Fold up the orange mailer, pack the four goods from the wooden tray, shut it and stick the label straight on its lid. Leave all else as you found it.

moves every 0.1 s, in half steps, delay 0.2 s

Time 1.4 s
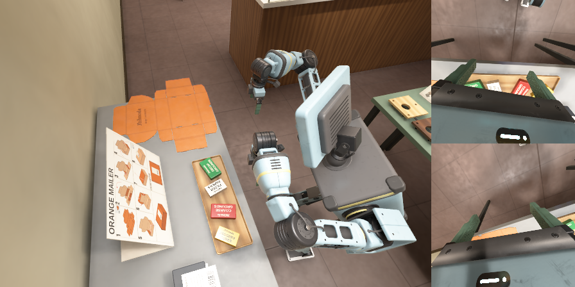C553 R549710471499600500508500400110e612675511 L541721379500600500509500400110e556679304

hold
R500494500 L500494500e495510502
R502480501e508472497 L502478501e491514505
R502462501e512450495 L502462501e491508509
R500450500e511440492 L500452500499500502500e495496511
R500448500e509440491 L500450500e497490512
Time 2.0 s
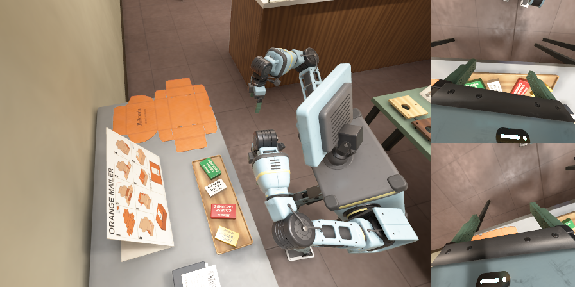C553 R549708471499600500508500400110e613673510 L541719379500600500509500400110e555680304

R500458500500500500500e508448493 L500456500500500500500e497488510
R498468499e504456495 L497468501e499490506
Re501472498 L497486501e497500505
L498498499e497508501
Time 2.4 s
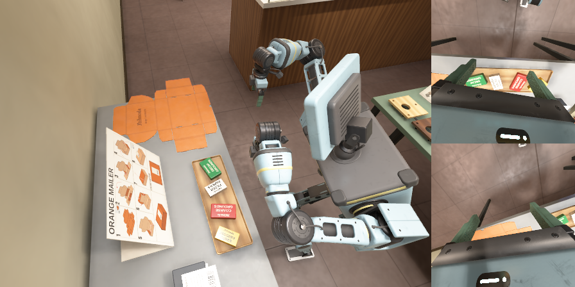C553 R549696471499600500508500400110e615660508 L541707379499600500509500400110e554679307

hold
hold
hold
R500498500
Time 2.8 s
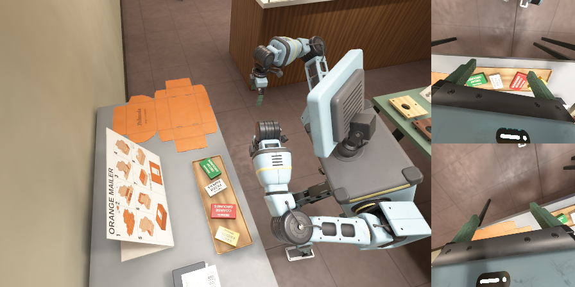C553 R549695471499600500508500400110e615656508 L541706379499600500509500400110e554679307

L502500501501500498500
L503500504502500496500
L505500507504498495500
L509500509507496495500e501498494
L514502511511496492500e502496487
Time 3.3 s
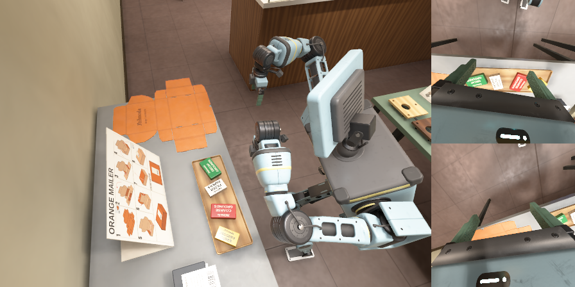C553 R549695471499600500508500400110e615656508 L541706379501600500509500400110e554679307

L517500515514496489500e501498489
L522498519518494486500e501496489
L524496523519492485500e502494487
L530492526520490481500e502500483
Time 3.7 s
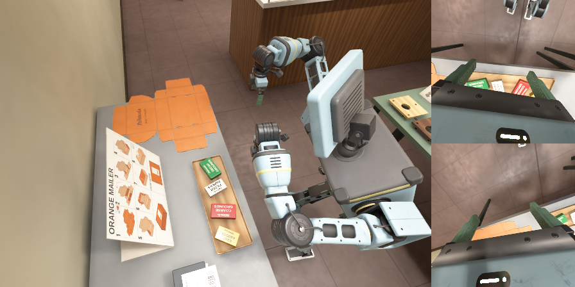C553 R549695471499600500508500400110e615657508 L545707382507599510513509401110e554679306

L532490529522486477500e501502485
L533484532525484472500e502498481
L535478533527484468500e504496478
L537470534529480468500e504498473
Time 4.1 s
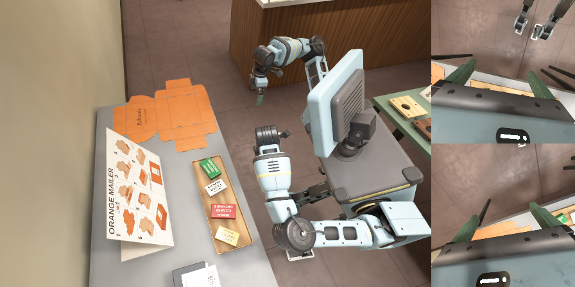C553 R549695471499600500508500400110e615656508 L551705388520594526524521405110e554679302

L537460534529476463500e503500475
L533452534529474459500e503502475
L528446534529472454500e504504473
L522436533529470450500e507502468
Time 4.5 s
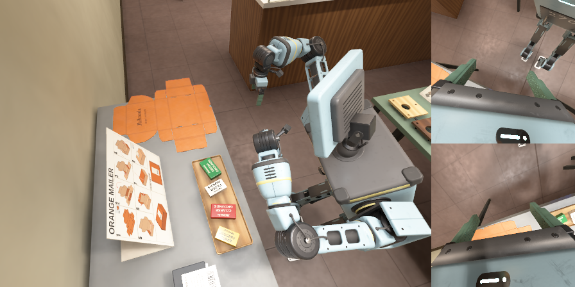C553 R549695471499600500508500400110e615656508 L558699394535582546542531414110e555678297

L514428531529466445500e508502466
L503422526528464442500e509502464
L488418521527462440500e509500469
L472416515525460434500e510502465
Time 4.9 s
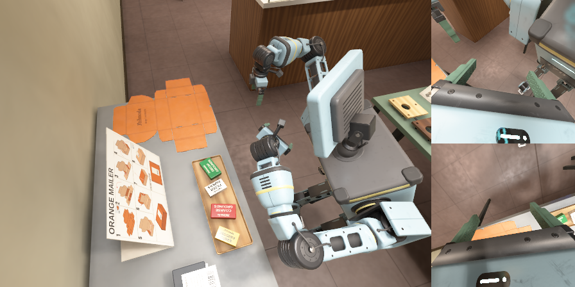C553 R549695471499600500508500400110e615657508 L563683402547549573574524437110e556678291

L458418508524458432500e510506465
L440422500523456429500e513500464
L424430492522454424500e513504464
L410442483521454421500e513506464
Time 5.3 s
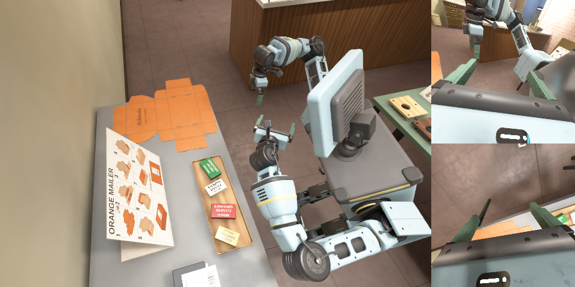C553 R549695471499600500508500400110e615656508 L556665405536512592593491465110e558678284

L400456471520454418500e514504467
L392474461518454418500e518500464
L386492451517452415500
L388506441516452412500
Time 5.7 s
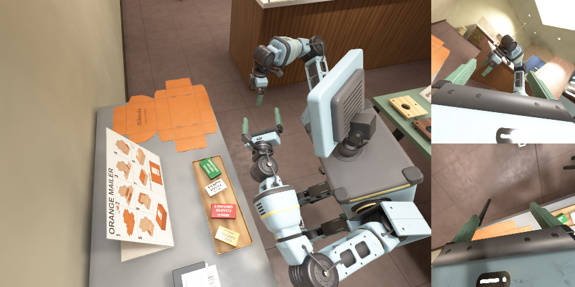C553 R549695471499600500508500400110e615656508 L536654400501486599580440490110e562678276

L393526432516452408500
L402542423518452409500e522490468
L412558415519450407500e522494468
L430570410519450407500
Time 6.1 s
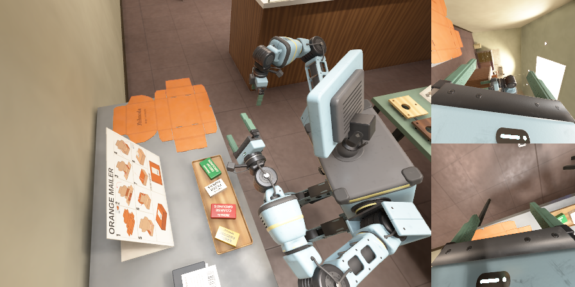C553 R549695471499600500508500400110e615657508 L512657387457489590526403500110e566677269

L446578405521448408500
L467580404521448410500e527484473
L484584401523444411500e529480472
L503582402523442416500e529476476
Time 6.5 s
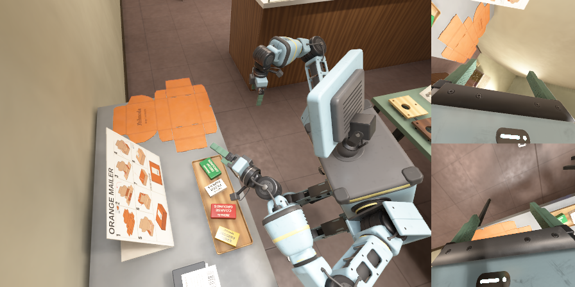C553 R549695471499600500508500400110e615656508 L499672367429517568460410481110e571676262

L521580406522442419500e528478478
L538574409519442425500e528480480
L549570413516442430500e526488479
L559562420515442434500e524488483
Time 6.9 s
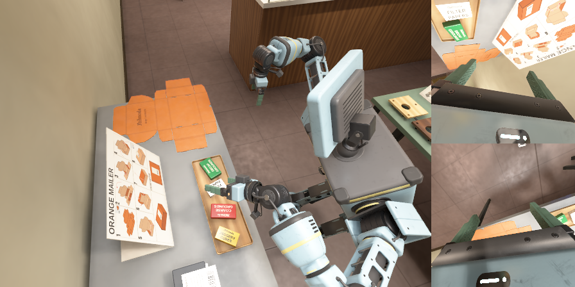C553 R549695471499600500508500400110e615657508 L500690346427554543432452444110e577672256

L567554426510444438500e523488485
L573544433507448444500e522488486
L576534439503450448500e522488486
L575526446500454453500e519490489
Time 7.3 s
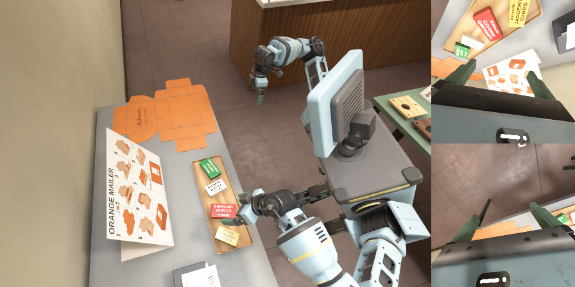C553 R549695471499600500508500400110e615657508 L514703329447581522449490415110e583669252

L572520453499458457500e516494490
L569516458499462462500e518492491
L564510464496468467500
L558504468494472471500
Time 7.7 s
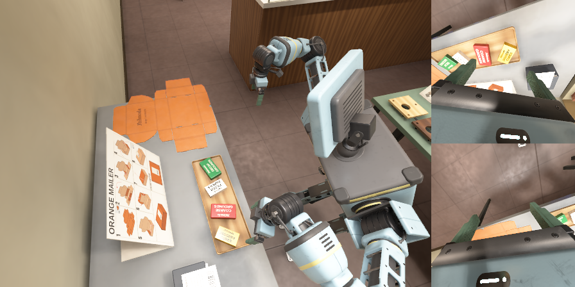C553 R549695471499600500508500400110e615656508 L530708318472595510479504402110e587667249

L552502472495476473500
L544502477495480478500
L536500482495484482500
L527498486495488487500
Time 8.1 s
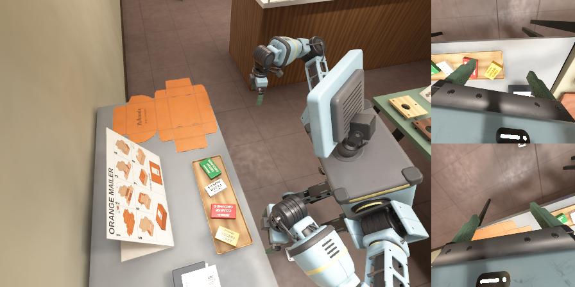C553 R549695471499600500508500400110e615657508 L541709312489599504498503400110e591666247

L518498491497492492500
L511500496498496495500
hold
hold
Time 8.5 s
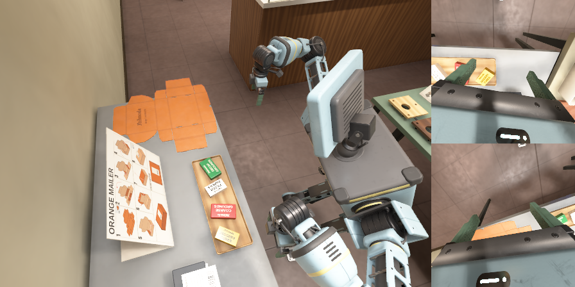C553 R549695471499600500508500400110e615657508 L547709309499600500508500400110e592666246

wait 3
R501502503498502499500
R503504508496504500500
R504506511496506500500
R504508511495508502500e512512508
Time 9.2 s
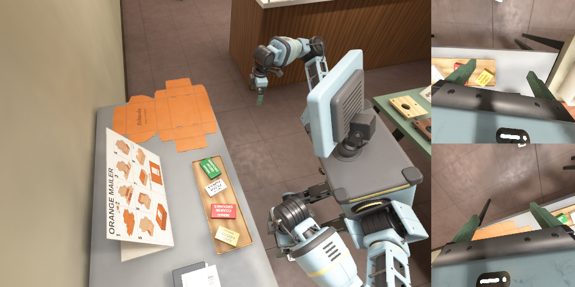C553 R549695471499600500508500400110e615657508 L548709308500600500508500400110e592666246

R504508511493508501500e515514510
R505510512491508500500e514522513
R505514513490510502500e513530515
R505516513488510501500e514532516
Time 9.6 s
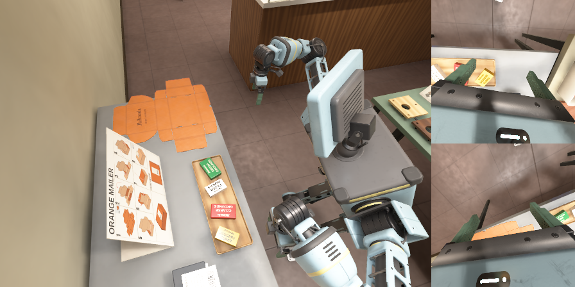C553 R550697473498600495503495400110e617660510 L548709309500600500508500400110e592666246

R505520509487510500500e513534515
R504522506487510500500
R502524505487510500500
R499524502485508499500
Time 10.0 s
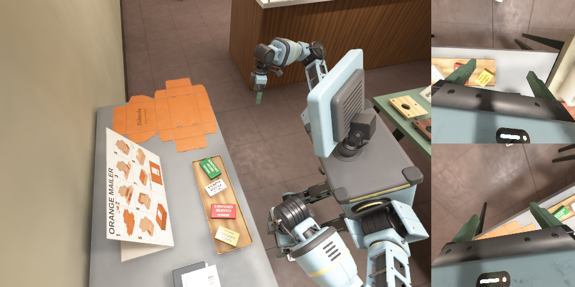C553 R551700476497599487495486401110e620667514 L548709309500600500508500400110e592666246

R498526495483508498500
R495528488483506498500e497548512
R493528483483504498500e487550509
R489528477484504497500e480552508
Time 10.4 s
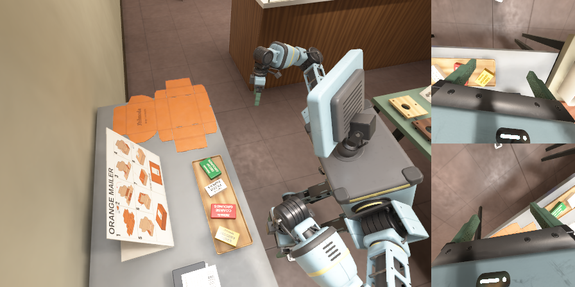C553 R551705476496597477490477403110e621677517 L548709309500600500508500400110e592666246

R488526470484502497500e475550506
R485524462486498497500e465550503
R485522457488496497500e462546499
R483518454488494497500e458540495
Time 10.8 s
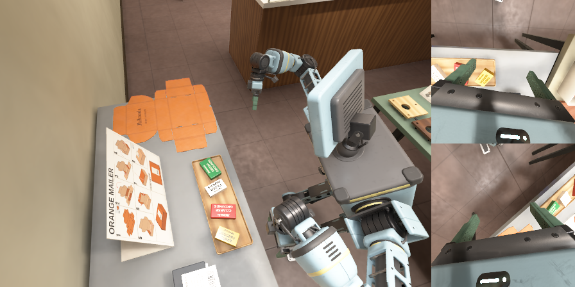C553 R549712471497593463486463408110e617688519 L548709309500600500508500400110e592666246

R482514449490494497500e454532493 Le500500500
R482510445493492496500e447524490
R482506442495490497500e444516486 Le500500500
R484504441497490496500e443510484
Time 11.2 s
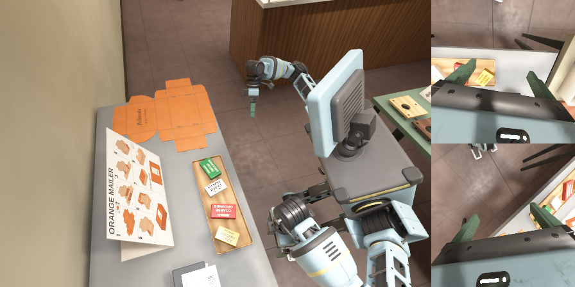C553 R545716461501590456489456411110e608697518 L548709309500600500508500400110e592666246

R487500440501490498500e441502480
R489498441504488500500e443494479
R489496441507488499500e443484476
R491494445509490500500e449480477
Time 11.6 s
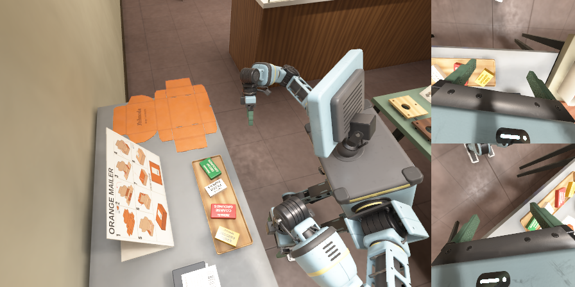C553 R541716449506589455494455411110e596699514 L548709309500600500508500400110e592666246

R494492448511490501500e453474477
R496492454513490502500e455470474
R496490458514492503500e459464474 Le503494499
R498492463514494503500e467460473
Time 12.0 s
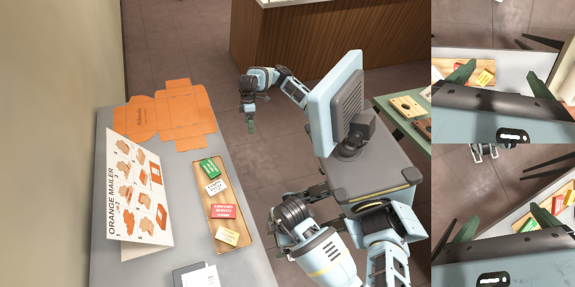C553 R539715437510592462502461408110e584695509 L548709309500600500508500400110e592666246

R498494468516494503500e470460474
R498490472515496505500e476456475
R498490477515496505500e479456474
R499492484517498506500e483460476
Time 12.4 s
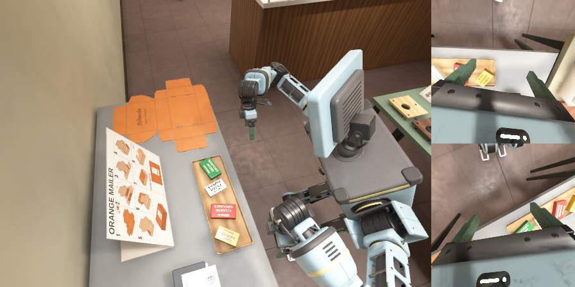C553 R539714429510595471507470405110e576687503 L548710308500600500508500400110e592666246

R497492488517500506500e487456476
R498492490515500505500e491458478
R499492493513500504500e494460479
R498494495513500504500e495466482
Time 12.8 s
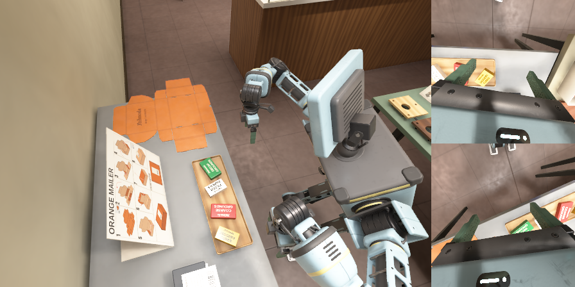C553 R538712424506599485510485402110e572677498 L548709309500600500508500400110e592666246

R499494497511502505500
R498494499509502504500e501476489
R498494499507500504500
R498496499507500504500
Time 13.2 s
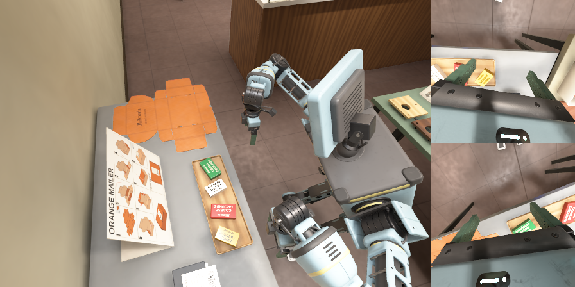C553 R538710423503600494510494401110e571670494 L548709309500600500508500400110e592666246

Re501488494
R500500500502502501500
hold
hold
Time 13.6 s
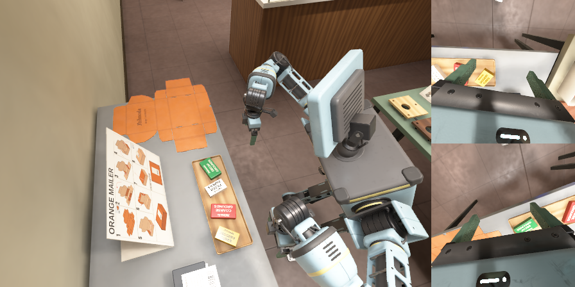C553 R538709423500600500509500400110e571666492 L548709308500600500508500400110e592666246

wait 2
B501498500
B501496501
B502493501
R499500502 B502491501
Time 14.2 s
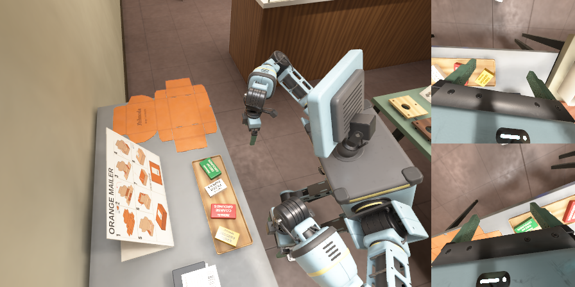C553 R538709423500600500508500400110e571666492 L548709309500600500508500400110e592666247

B503489501
B504488501
B504486502
B505483502
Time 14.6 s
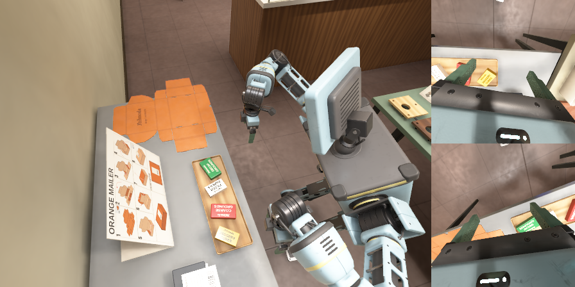C553 R536709426500600500509500400110e569666495 L547709311500600500509500400110e591666250

B505481502
B506479502
B506478503
B507476503
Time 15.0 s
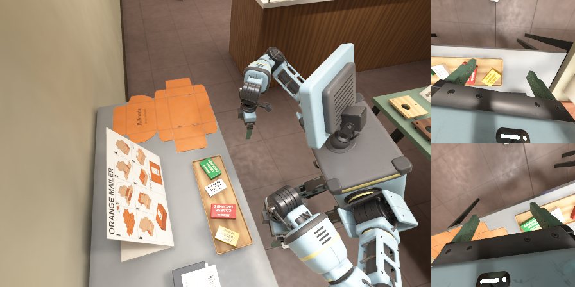C553 R533709432500600500509500400110e566666502 L544709318500600500509500400110e589666256

B508474503
B508473503
B508471504
B509470504
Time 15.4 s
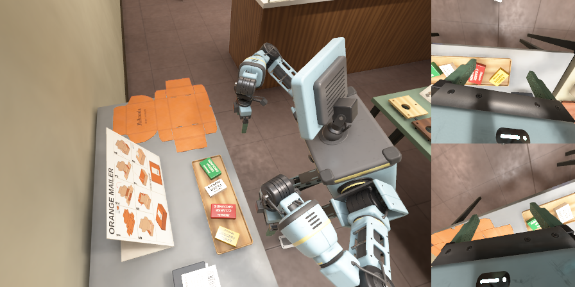C553 R530709440500600500510500400110e561666511 L541709326500600500510500401110e586666266

B509469504
B509467503
B510465504
B510465504
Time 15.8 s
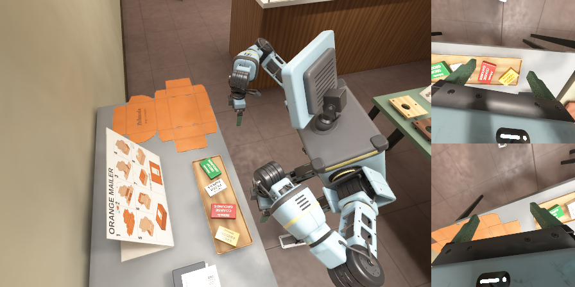C553 R523709453500600500511500401110e555666522 L537709339500600500511500401110e583666278

B511464504
B511463504
B511462505
B511462505
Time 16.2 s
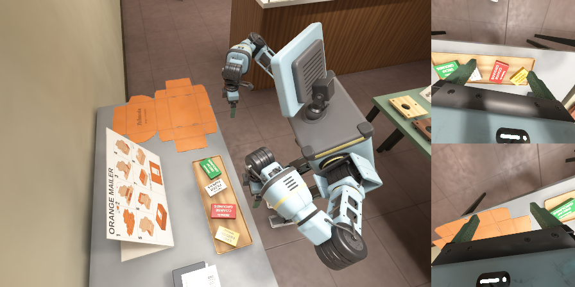C553 R517709466500600500512500401110e547666536 L531709352500600500512500401110e578666292

B511461505
B512460505
B512459505
B512459505
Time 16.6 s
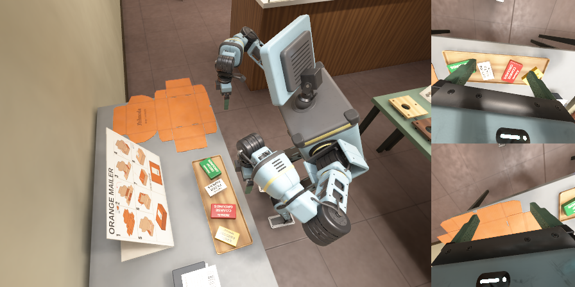C553 R509709480500600500514500401110e539666551 L525709367500600500514500401110e573666307

B512459505
B512459504
B511460504
B512459505
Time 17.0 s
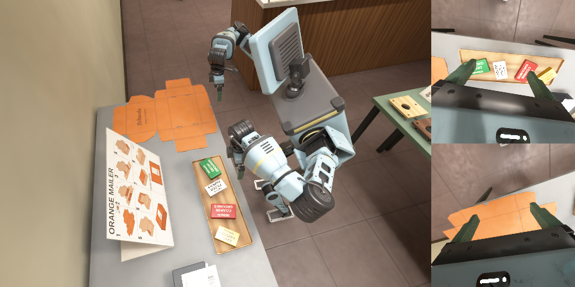C553 R501709496500600500515500401110e529666566 L519709382500600500515500401110e567666323

B512460505
B512459505
B511460505
B511461505
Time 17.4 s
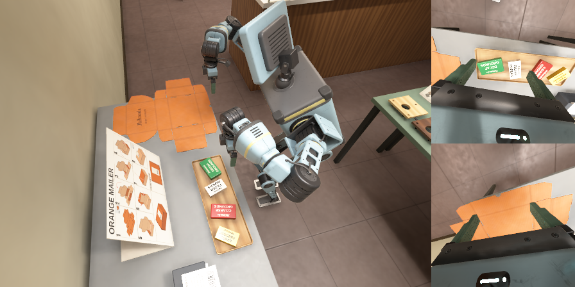C553 R493709510500600500517500401110e520666582 L512709397500600500517500401110e562666339

B511462504
B511462504
B511463504
B510465504
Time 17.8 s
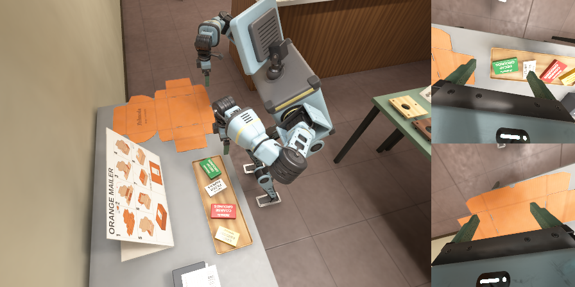C553 R485709525500600500518500402110e511666596 L506709412500600500518500402110e556666354

B510465504
B510467504
B510468504
B509470504
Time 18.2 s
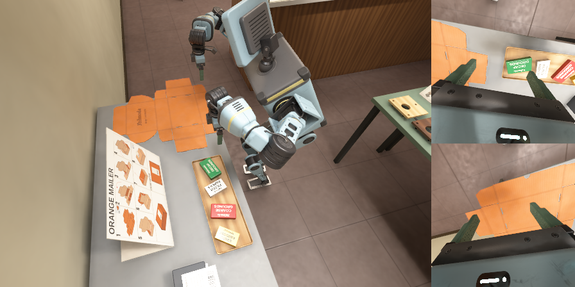C553 R477709538500600500519500402110e502666610 L499709425500600500519500402110e550666368

B508471504
B508472504
B507473503
B507475503
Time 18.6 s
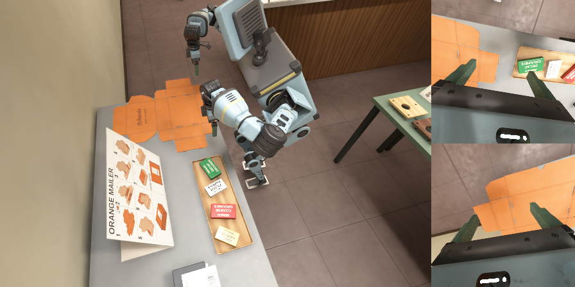C553 R470709549500600500520500402110e495666621 L494709436500600500520500402110e545666380

B507477502
B506479502
B505481502
B505483503
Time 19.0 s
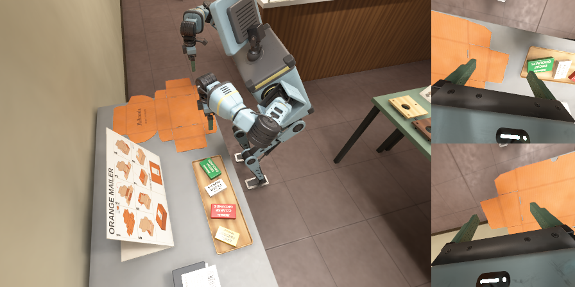C553 R464709558500600500521500402110e488666630 L489709446500600500521500402110e541666390

B505485502
B504486501
B503488501
B503491501
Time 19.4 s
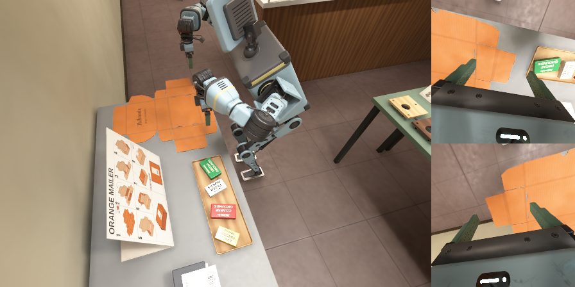C553 R460709564500600500522500402110e484666637 L486709452500600500522500402110e538666396

B502493501
B501495501
hold
hold
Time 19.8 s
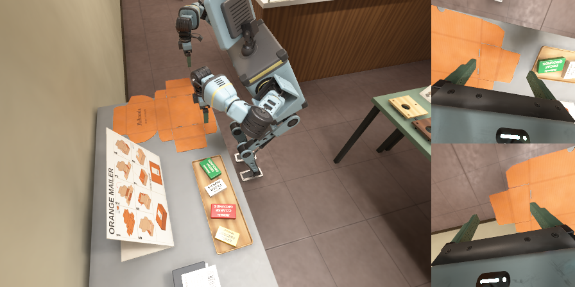C553 R458709568500600500522500402110e481666640 L484709456500600500522500403110e536666400

hold
hold
hold
R486508489500500500460e486510489 L481510493500500500460
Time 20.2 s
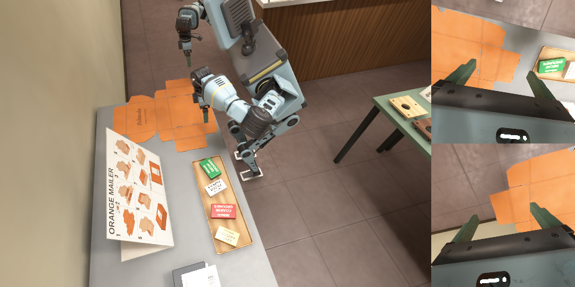C553 R458709568500600500522500403110e481666641 L484709456500600500522500403110e536666401

R471518473500500500460e471518473 L460522485500500500460
R455530456500500500460e463518457 L438536476500500500460
R442536445500500500460 L422544473500500500460
R436538440500500500460 L415548470500500500460
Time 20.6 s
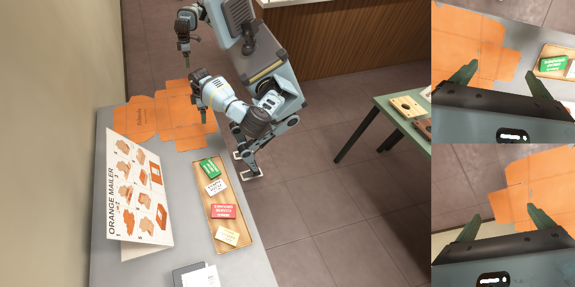C553 R456710566500600500522500403099e478668638 L481711455500600500522500403103e535667401

R434540439500500500460 L411548468500500500460
R432542438499500502460 L409548467499500502460e453522524
R432542438499500502466 L411548468499500502462e453518528
R432540438 L411550468e451522532
